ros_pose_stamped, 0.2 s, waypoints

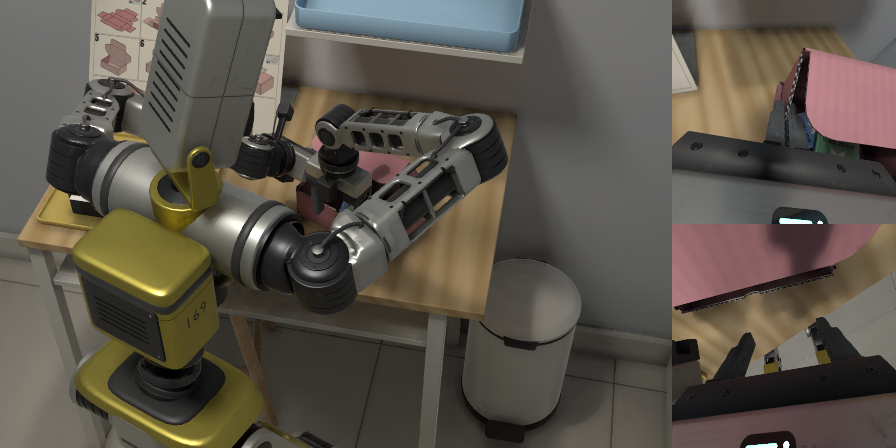R 375 -39 116, -1 0 -100, -9 -100 0, 80. L 494 82 120, 83 -9 -54, -12 -99 -2, 2. Base. Camera -767 -771 1457, 59 38 -71, 53 -85 -1
right_pose: {position: {x: 0.3752, y: -0.0395, z: 0.1160}, orientation: {x: -0.999, y: 0.047, z: 0.006, w: 0.000}}
right_gripper: {position: 0.0799}
left_pose: {position: {x: 0.4937, y: 0.0817, z: 0.1196}, orientation: {x: 0.877, y: -0.056, z: 0.477, w: 0.022}}
left_gripper: {position: 0.0021}
base: {forward: 0.0000, left: 0.0000, turn_left: 0.000}

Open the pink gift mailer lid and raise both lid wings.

right_pose: {position: {x: 0.3778, y: -0.0402, z: 0.1160}, orientation: {x: -0.999, y: 0.047, z: 0.000, w: -0.001}}
right_gripper: {position: 0.0399}
left_pose: {position: {x: 0.5020, y: 0.0810, z: 0.1320}, orientation: {x: 0.910, y: -0.054, z: 0.410, w: 0.017}}
left_gripper: {position: 0.0001}
